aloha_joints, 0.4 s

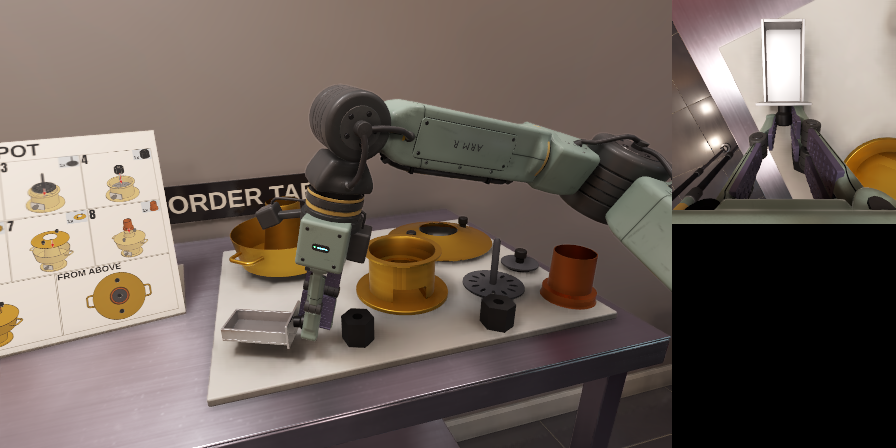R joints 22 106 -70 108 -74 92 29, 604 298 60, 10 19 -98, 88 -47 0, 18. Torso joints 576. Camera 208 378 333, 90 -26 -34, -30 -95 -5
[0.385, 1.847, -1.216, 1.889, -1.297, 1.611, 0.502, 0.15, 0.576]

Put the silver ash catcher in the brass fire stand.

[0.477, 1.937, -1.116, 1.980, -1.215, 1.658, 0.840, 0.00, 0.576]
